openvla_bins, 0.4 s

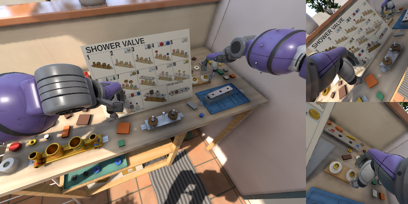R 286 -153 666, 0 62 78, -22 -76 61, 53, tips 15 14 124, 24 82 126, 6 81 125, -10 40 66. L -117 21 425, 0 62 79, -11 78 -61, 45, tips 16 -18 124, 23 -77 125, 6 -79 125, -10 -41 65. Base. Head 0 52. Camera 488, 0 -62 -78

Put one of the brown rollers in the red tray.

128 128 128 128 128 128 131 128 127 128 128 127 128 128 129 128 129 128 128 187 135 149 127 133 135 138 128 133 128 128 125 128 128 126 128 128 129 129 128 128 128 128 128
